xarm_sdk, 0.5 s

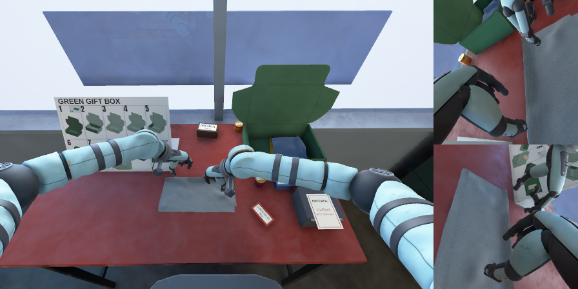R 450 5 870, -4 -6 -100, 54 84 -7, 30, tips 13 10 104, 13 69 105, 5 36 62. L 514 131 871, -5 5 -100, -55 83 7, 30, tips 13 -10 104, 13 -69 105, 5 -37 63. Base. Head 0 45. Camera 96 1 1470, 68 0 -74, 0 -100 0
right.set_servo_cartesian([449.9, 5.0, 869.7, -176.0, -0.1, 147.0])
right.set_gripper_position(312)
right.move_thumb(12.9, 10.3, 104.2)
right.move_index(12.6, 68.7, 105.3)
right.move_middle(5.2, 36.2, 61.8)
left.set_servo_cartesian([514.3, 131.1, 870.8, 176.1, -0.7, -146.6])
left.set_gripper_position(316)
left.move_thumb(12.8, -10.1, 104.2)
left.move_index(12.7, -68.7, 104.8)
left.move_middle(5.4, -36.7, 62.5)
base.move(0.0, 0.0, 0.0)
head.move(-0.1, 45.1)

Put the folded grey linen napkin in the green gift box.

right.set_servo_cartesian([425.8, 40.6, 858.6, -178.1, -0.6, 166.8])
right.set_gripper_position(315)
right.move_thumb(13.0, 10.0, 104.2)
right.move_index(12.6, 68.9, 105.3)
right.move_middle(5.2, 36.3, 61.7)
left.set_servo_cartesian([510.5, 97.1, 859.4, 178.7, -0.8, -166.4])
left.set_gripper_position(319)
left.move_thumb(12.8, -9.9, 104.1)
left.move_index(12.7, -68.9, 104.9)
left.move_middle(5.4, -36.8, 61.8)
head.move(-0.1, 45.0)
